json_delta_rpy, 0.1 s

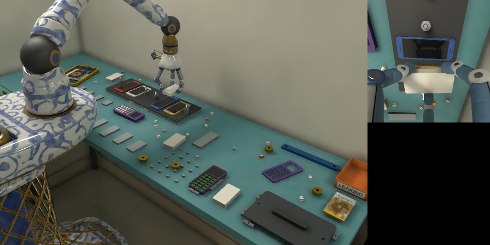R 549 -82 896, 0 -1 -100, 87 -49 1, 54, tips 0 -33 146, 28 15 146, -34 19 147. Base. Camera -449 -952 1516, 67 54 -51, 63 -77 2

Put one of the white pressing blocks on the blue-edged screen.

{"arm": {"position": {"x": -2.5, "y": 12.0, "z": -12.4}, "rotation": {"roll": 0.1, "pitch": 0.1, "yaw": -0.8}, "grip": 0.27}}
